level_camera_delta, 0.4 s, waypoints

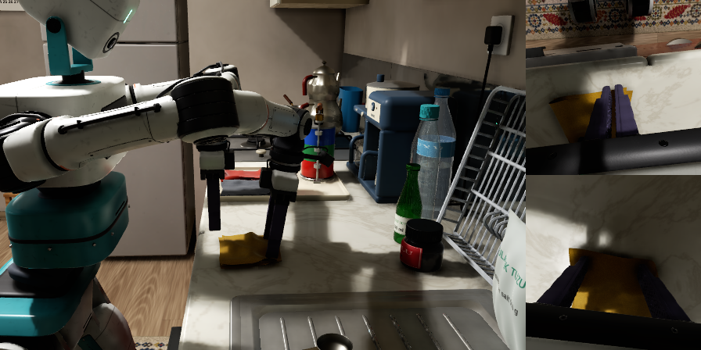R 19 429 927, -15 99 -1, 5 0 -100, 78. L -101 396 952, 1 100 1, -10 -1 100, 7. Base. Camera 446, 0 29 96, 100 0 0

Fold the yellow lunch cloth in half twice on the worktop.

R500504500500500500501 L500491479500504498502 B500500500
